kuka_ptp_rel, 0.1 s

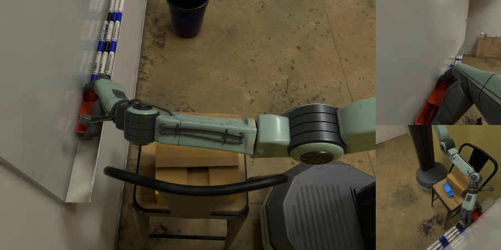R joints 5 46 45 -45 -52 106, 908 -186 752, 63 -3 -78, 10 -99 12, 115, tips 20 -22 142, 27 123 150, 5 131 148, -16 128 145. Torso joints 480. Camera 649 228 1438, -1 -48 -88, -100 -2 2

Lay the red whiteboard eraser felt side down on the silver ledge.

PTP_REL {A1 0.01, A2 0.05, A3 -0.72, A4 -0.38, A5 0.47, A6 0.61}
GRIP(114.8)
SET_thumb({thumb_x -0.8, thumb_y 2.2, thumb_z 0.4})
SET_index({index_x 0.0, index_y -1.1, index_z -0.1})
SET_middle({middle_x -0.6, middle_y -1.3, middle_z 0.1})
